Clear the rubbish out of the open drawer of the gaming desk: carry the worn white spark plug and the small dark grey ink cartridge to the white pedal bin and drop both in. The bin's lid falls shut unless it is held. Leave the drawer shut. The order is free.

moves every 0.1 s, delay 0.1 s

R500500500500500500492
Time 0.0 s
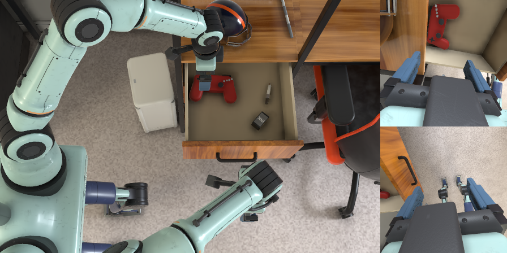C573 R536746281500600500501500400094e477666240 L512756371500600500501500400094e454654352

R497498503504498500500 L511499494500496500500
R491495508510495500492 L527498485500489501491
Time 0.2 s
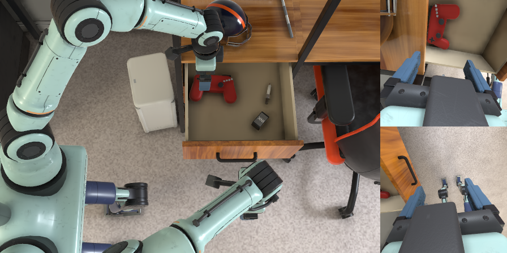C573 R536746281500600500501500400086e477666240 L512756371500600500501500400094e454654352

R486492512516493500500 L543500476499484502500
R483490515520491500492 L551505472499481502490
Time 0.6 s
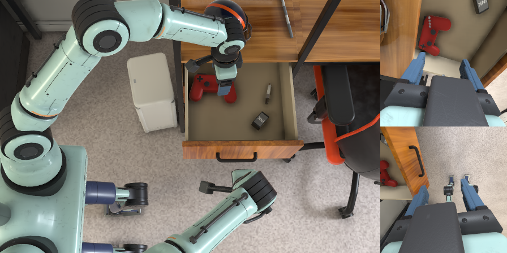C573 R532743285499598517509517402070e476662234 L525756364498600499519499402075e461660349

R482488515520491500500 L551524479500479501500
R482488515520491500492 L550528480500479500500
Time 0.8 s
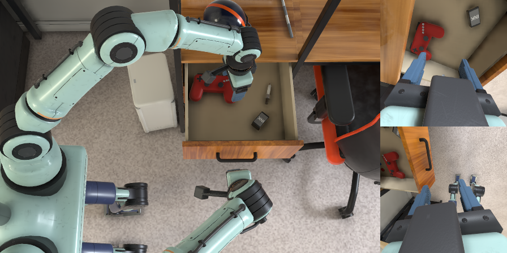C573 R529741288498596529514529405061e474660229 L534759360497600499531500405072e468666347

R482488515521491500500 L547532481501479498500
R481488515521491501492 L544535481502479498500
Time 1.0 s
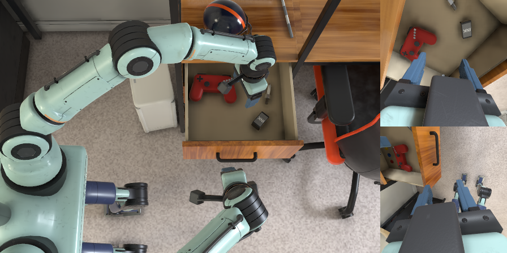C573 R525739291496591542520542412053e473659222 L544765356497600498545500410072e478678343

R481488515521491501500 L539535481502481497500
R481487515520491500491 L533533482501484497500
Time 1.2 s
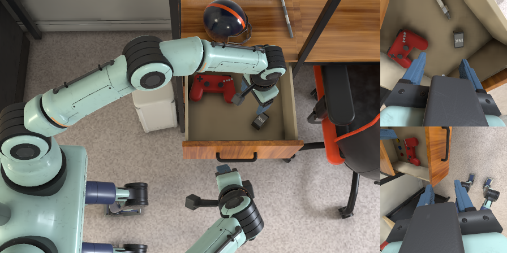C573 R522737293494586550523550417045e473659220 L550770354498600499553501415072e481683341

R481487514520491500500 L522524487501488498500
R481487514520491500492 L512514493
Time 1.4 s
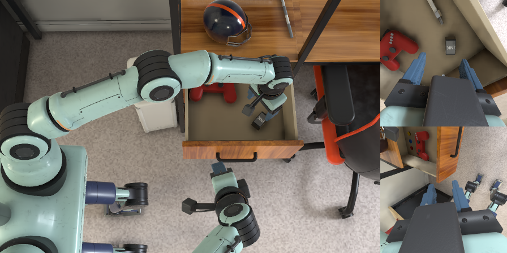C573 R519735295490580559527559424036e473660215 L555775351499600500560500420072e485691338

R481487513521491500500
R481487514521491500492
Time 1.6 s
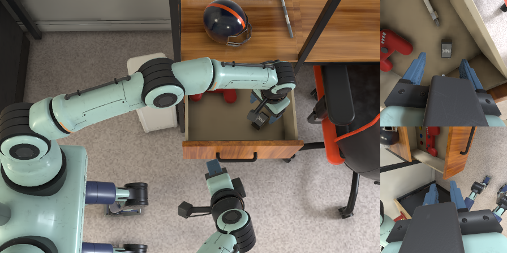C573 R516733298487573567531567433028e473661211 L557777350500600500563500423072e487696336

R481486513521491500500
R481486513521490501500
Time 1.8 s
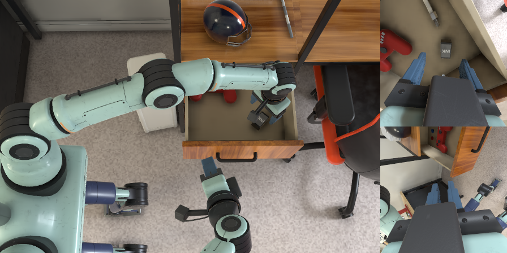C573 R513731300483564575534575443020e474663207 L557777349500600500563500423072e487697336

R485488510517492500500
hold
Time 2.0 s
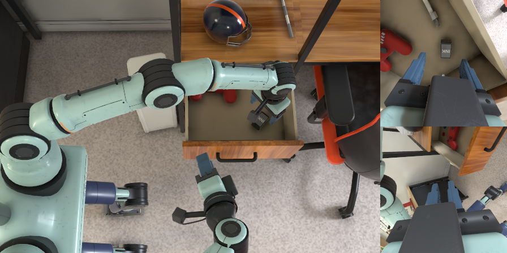C573 R510729302479555581537581455020e475667204 L557777349500600500563500423072e487697336

hold
L500500500
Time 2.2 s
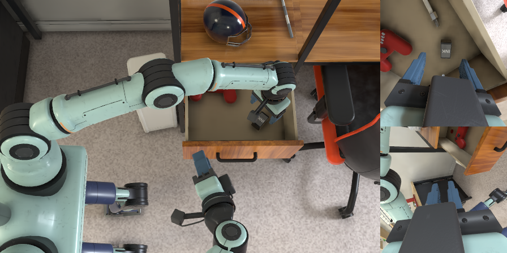C573 R508727303477550583538583460020e476669202 L557777349500600500563500423072e487697336

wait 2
L500514500
L501528500
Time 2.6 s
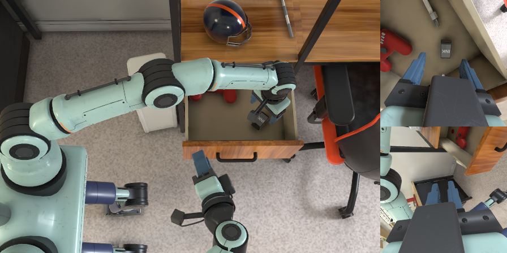C573 R508727303477550583538584461020e476670202 L557777349500600500563500423072e487697336

L500540500
L501541500
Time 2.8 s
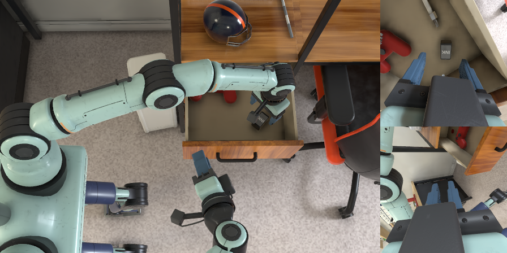C573 R508727303477550583538584461020e476670202 L557781349500600500563500423072e487699336

L500535500
L500528499
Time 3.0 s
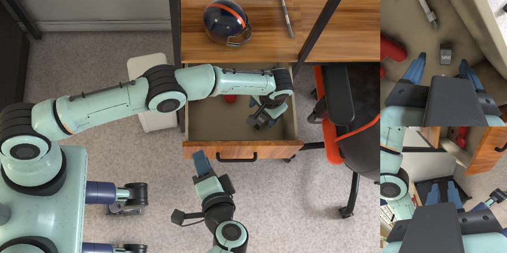C573 R508728303477550583538584461020e476670202 L557788349500600500563500423072e488704336

L501523499
L501520500
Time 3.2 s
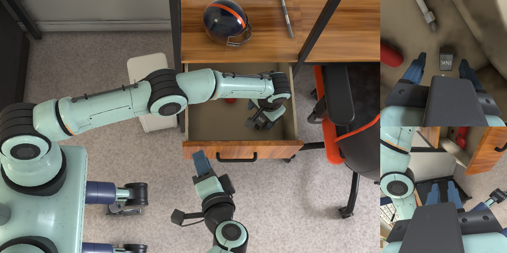C573 R508727303477550583538584461020e476670202 L557793349500600500563500423072e488709335

L500515500
hold
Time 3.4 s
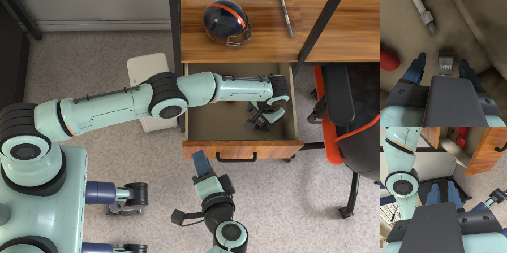C573 R508727303477550583538584461020e476670202 L557796349500600500563500423072e489712335

hold
L500501500500500500460
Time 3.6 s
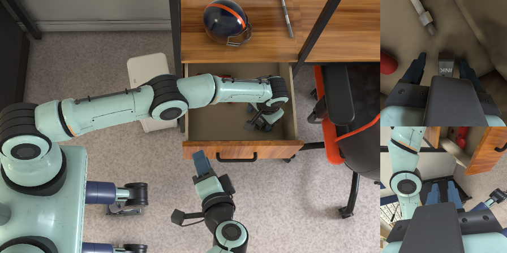C573 R508727303477550583538584461020e476670202 L557798349500600500563500423072e489714335

L500500500500500500460
L500500500500500500460
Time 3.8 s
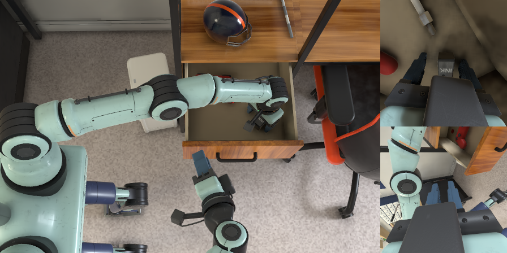C573 R508727303477550583538584461020e476670202 L557798349500600500563500423055e489714335

L500500500500500500468
L500497500
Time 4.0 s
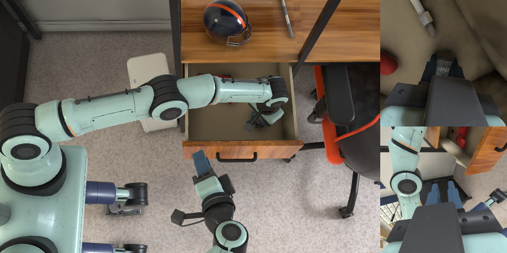C573 R508727303477550583538584461020e476670202 L557798349500600500563500423029e489714335

L500479500
L500459500
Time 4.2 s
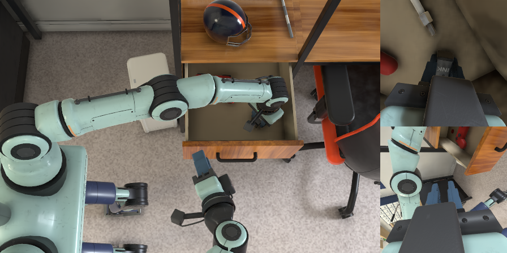C573 R508728303477550583538584461020e476670202 L557798349500600500563500423029e488713335

L501442500
L499440500
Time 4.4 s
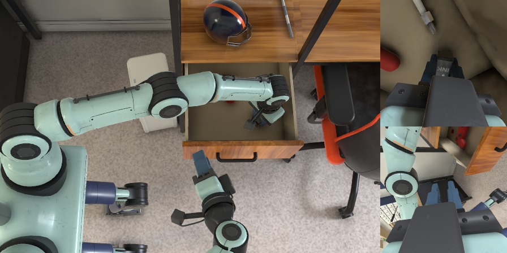C573 R508728303477550583538584461020e476670202 L558791349500600500563500423029e488705335

L500456500
hold
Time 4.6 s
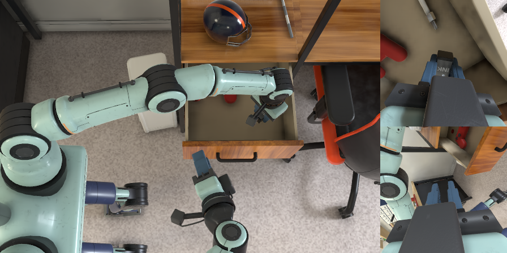C573 R508727303477550583538584461020e476670202 L558783349500600500563500423029e488701336

hold
L500499500
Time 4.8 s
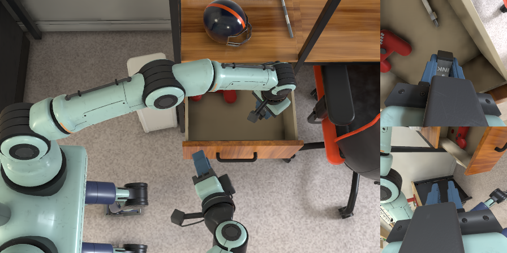C573 R508727303477550583538584461020e476670202 L557777349500600500563500423029e487697336

hold
hold
hold
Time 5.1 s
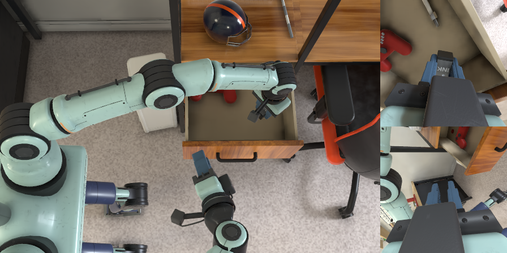C573 R508727303477550583538584461020e476670202 L557777349500600500563500423029e487697336

L484486496497500501500
L466473492495500502500
L450461489493500503500
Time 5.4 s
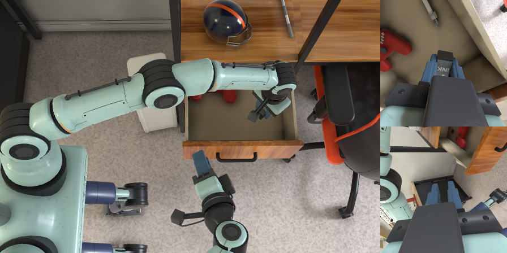C573 R508728303477550583538584461020e476670202 L555776349499600499563500423029e485689337

L441461487493499505500
L438465488494498505500
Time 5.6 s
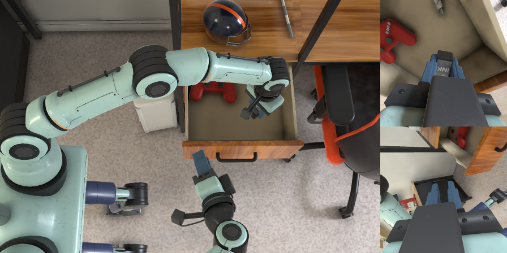C573 R508727303477550583538584461020e476670202 L549771347499600496563498423029e482683338

L435470489494498506500
L433476491494497505500
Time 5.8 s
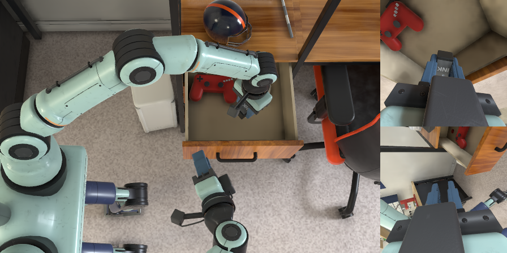C573 R508727303477550583538584461020e476670202 L539764345496600492564497423029e476671340

L431481492494496505500
L430488494494494504500
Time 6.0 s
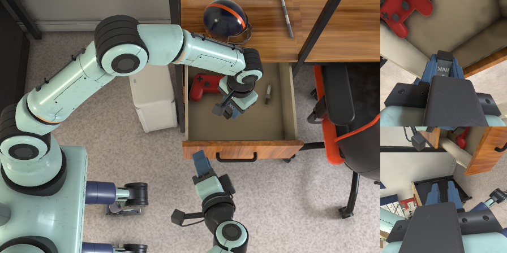C573 R508727303477550583538584461020e476670202 L528760343494599489565496424029e469663342

L429494497495493504500
L429502500495492504500
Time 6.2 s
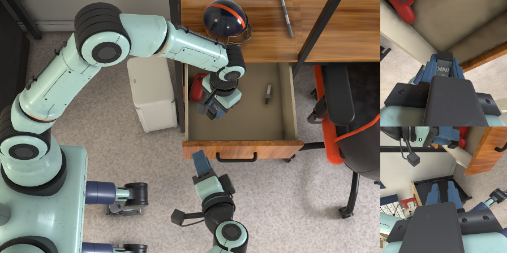C573 R508727303477550583538584461020e476670202 L517757342492599486567495426029e461656343

L430507503495491504500
L432514506495490503500
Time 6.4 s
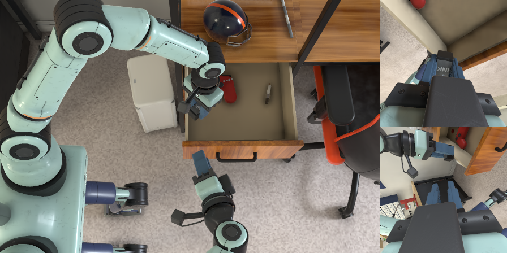C573 R508727303477550583538584461020e476670202 L505757342491598483571494430029e454651345

L434519510495489502500
L437524514495487502500
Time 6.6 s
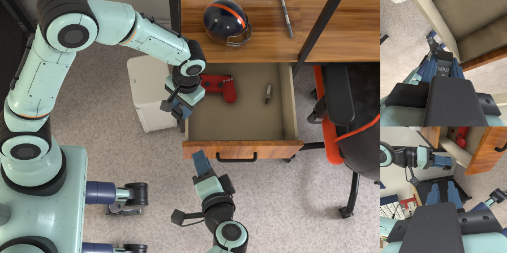C573 R508727303477550583538584461020e476670202 L491760343491597478576493435029e446647347

L440528519495486501500
L444531523495486500500
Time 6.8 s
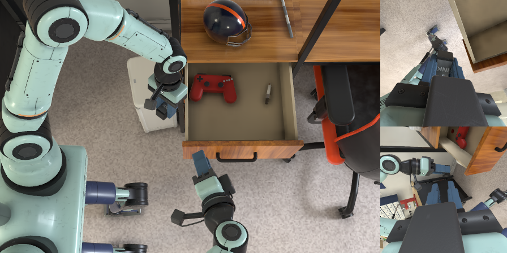C573 R508727303477550583538584461020e476670202 L483763344491597476579492439029e444646347

L448534528495485499500
L452535533494485499500
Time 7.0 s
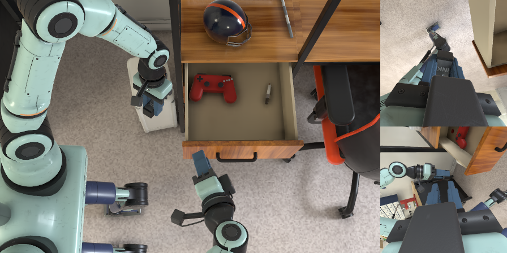C573 R508727303477550583538584461020e476670202 L473768348493596472584490446029e443646350

L457535539494484498500
L461535543494484497500
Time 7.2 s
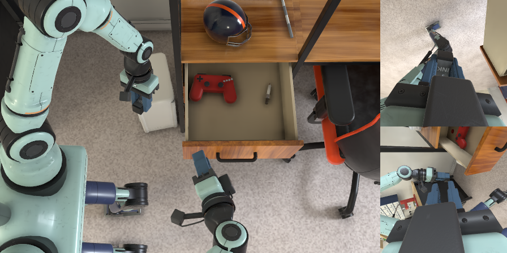C573 R508727303477550583538584461020e476670202 L465773352496595468588488454029e443649354

L466534547494484496500
L469533550493484494500
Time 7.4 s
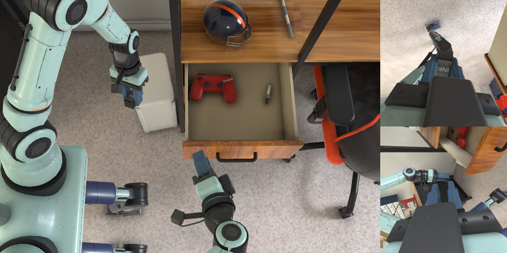C573 R508727303477550583538584461020e476670202 L458779359501594465592485463029e443654360

L471531553493484493500e481540546
L472529555493484492500
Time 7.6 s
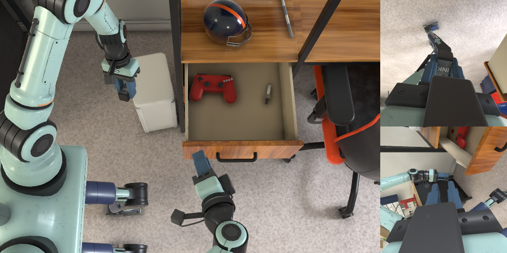C573 R508727303477550583538584461020e476670202 L453785367507592461594482473029e442660367

L473527556493483491500
L471527555493483490500
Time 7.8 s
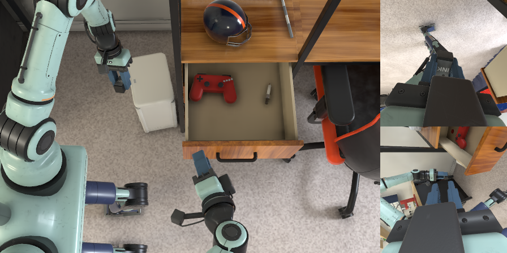C573 R508727303477550583538584461020e476670202 L447791378516589458596475485029e436670379

L468527553494483488500
L464528548495484487500
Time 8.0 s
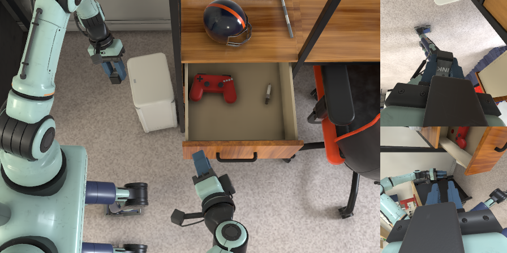C573 R508727303477550583538584461020e476670202 L442796388526586456595469496029e430679385

L461528543496484485500
L461527535497486486500
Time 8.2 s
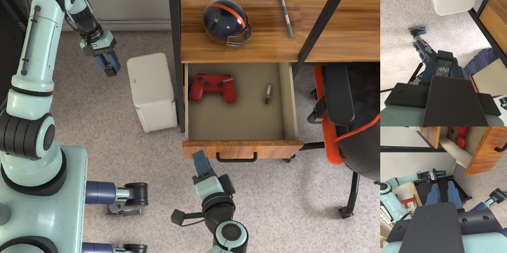C573 R508727303477550583538584461020e476670202 L436800396536582456592462505029e422687390

L464524527497487487500
L476516516498492491500
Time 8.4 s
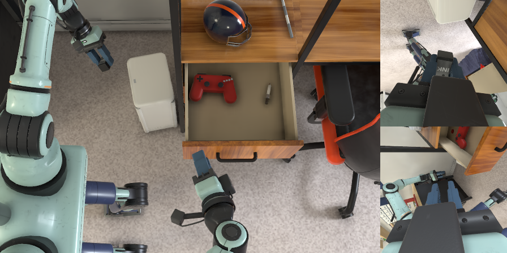C573 R508727303477550583538584461020e476670202 L431804400544579458589456512029e418692391

L487508508
hold
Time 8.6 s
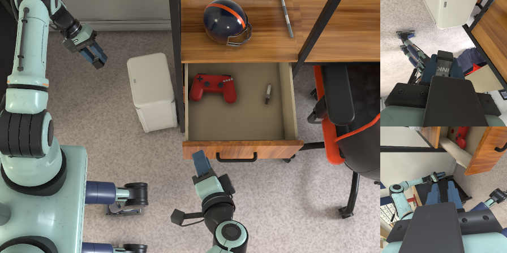C573 R508727303477550583538584461020e476670202 L425807404552575460585451518029e411698393

hold
hold
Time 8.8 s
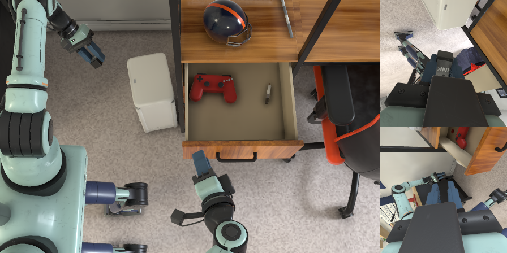C573 R508727303477550583538584461020e476670202 L424808405553574460584450519029e410700393

hold
R500503500 L500503500
R500507500e500508500 L500507500e498506500
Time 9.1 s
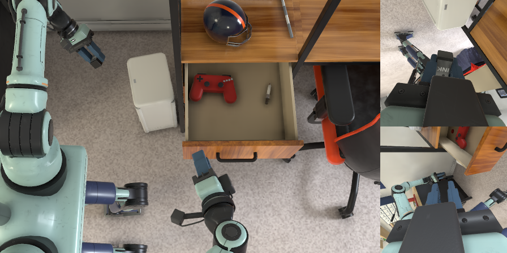C573 R508727303477550583538584461020e476670202 L424808405553575460584450519029e410700393

R499514500e499514501 L499514500e497513500
R499521500e498521502 L499521500e497519500
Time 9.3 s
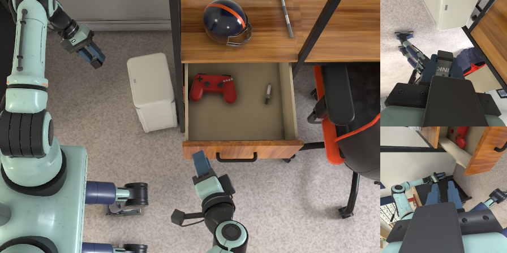C573 R508729303477550583538584461020e477670202 L424809405553575460584450519029e410700393

R499527500e499525502 L499527500e497525500
R500531500e501528502 L500531500e498529501
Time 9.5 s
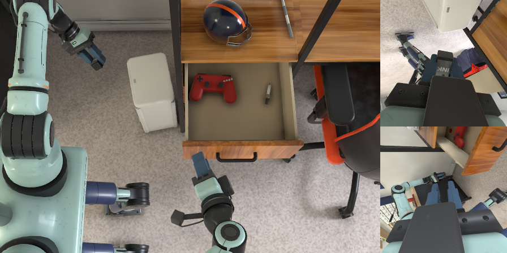C573 R508734303477550583538584461020e476675202 L424814405553575460584450519029e409706393

R501531500500500501500e501528501 L500530500e498529501
R501529500e501527501 L500528500e499527500
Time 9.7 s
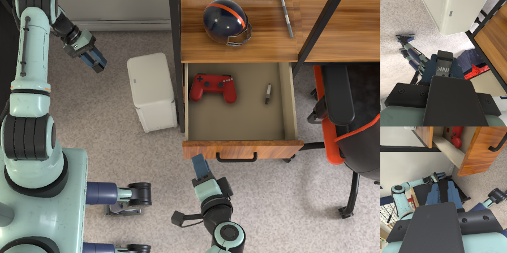C573 R508739303477550583538584461020e476680202 L424819404553575460585450519029e409711394

R500527500e500526501 L500527500e500526500
R500527500e500526501 L500527500e500526500
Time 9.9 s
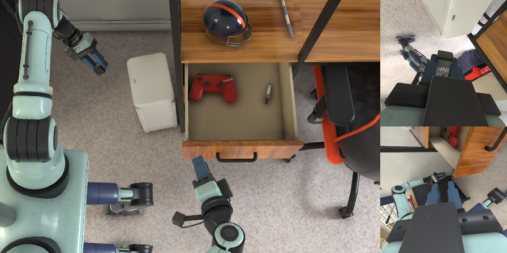C573 R508743303476550583538584461020e477683202 L424823404553575460584450519029e409713394

R500526500e500526500 L501526500e501525500
R500525500e500525500 L501525500e501524500
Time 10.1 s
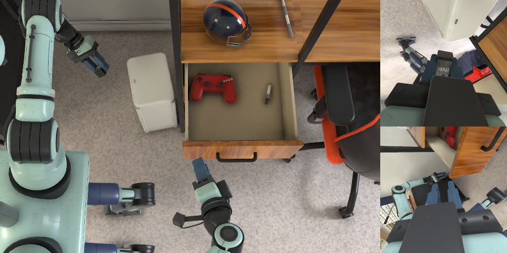C573 R508747303476550583537584461020e477687202 L424827404553575460584450519029e409718394

R501524500e500524500 L500524500e501523500
R500524500e500524500 L500524500e501524500
